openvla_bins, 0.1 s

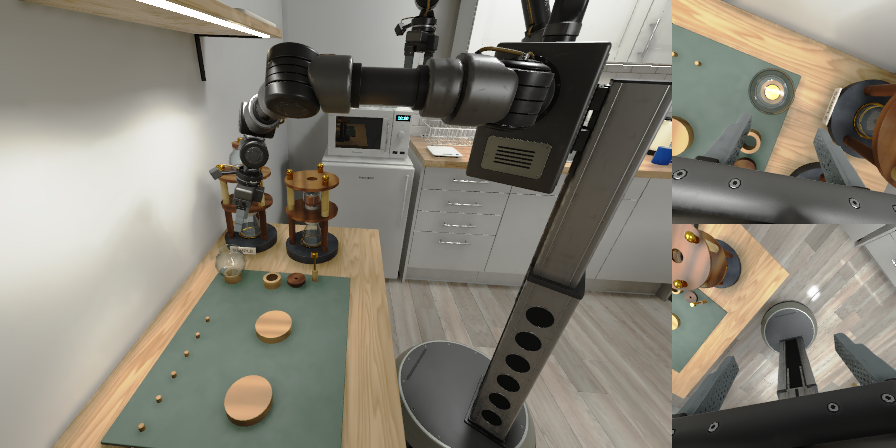R 239 -432 897, -3 88 47, 61 -35 70, 110. L -271 -9 858, -29 85 44, -7 -47 88, 72. Base. Camera 1361, 3 -88 -47

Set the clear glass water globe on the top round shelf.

128 128 128 128 128 128 255 120 137 127 128 126 129 166 128 128 128
